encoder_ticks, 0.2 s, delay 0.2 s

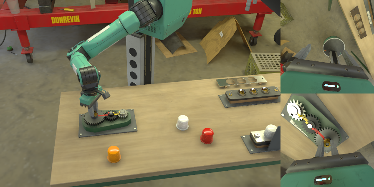R joints -49 42 74 107 -116 111 136, 150 -729 83, 0 0 -100, 21 -98 0, 21. L joints 113 56 -88 118 -68 103 -116, 462 255 338, 0 0 -100, 0 -100 0, 110. Torso joints 662. Base. Camera 871 -1332 966, -46 61 -65, 80 60 0
1494,2524,2890,3267,732,3307,3598,21,3336,2689,1052,3390,1275,3218,734,110,662,0,0,2048

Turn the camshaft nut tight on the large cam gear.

1496,2526,2891,3266,731,3310,3608,50,3336,2689,1052,3390,1274,3218,734,110,662,0,0,2048
